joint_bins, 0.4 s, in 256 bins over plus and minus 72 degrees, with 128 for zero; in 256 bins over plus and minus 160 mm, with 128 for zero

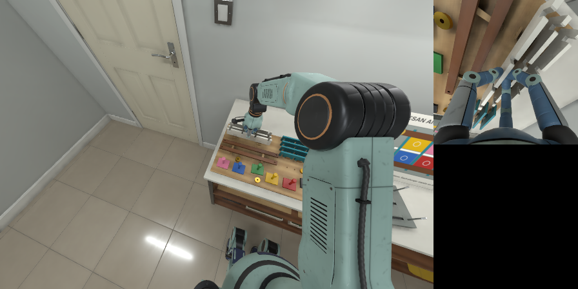R joints -23 39 81 -5 51 25, 521 226 870, 1 0 -100, 100 1 1, 2, tips 0 -13 146, 4 5 145, -7 5 144. Torso joints 239. Base. Head 19 58. Camera 40 233 1473, 51 18 -84, 33 -94 0

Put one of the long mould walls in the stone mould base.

135 109 140 130 135 118 32 128 128 128 128 128 129 128 128 128 128 128 128 128 128 128
